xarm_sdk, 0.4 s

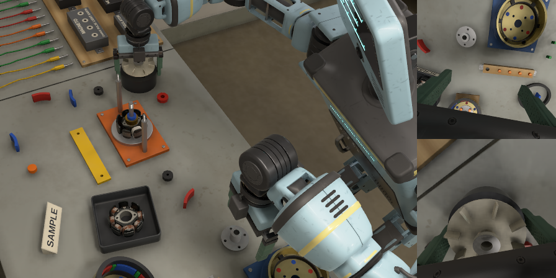R 481 -552 37, 0 0 -100, -97 23 0, 108. L 487 112 218, 1 -1 -100, 0 100 -1, 110. Base. Camera 810 479 1029, -32 -56 -76, -91 40 9
right.set_servo_cartesian([480.6, -552.0, 36.7, -179.9, -0.2, -103.5])
right.set_gripper_position(832)
left.set_servo_cartesian([486.5, 111.7, 217.7, -179.7, 0.4, -180.0])
left.set_gripper_position(850)
base.move(0.0, 0.0, 0.0)

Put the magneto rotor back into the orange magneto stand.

right.set_servo_cartesian([481.1, -551.4, 51.0, -179.8, -0.1, -103.4])
right.set_gripper_position(702)
left.set_servo_cartesian([486.4, 111.9, 217.7, -179.7, 0.4, -180.0])
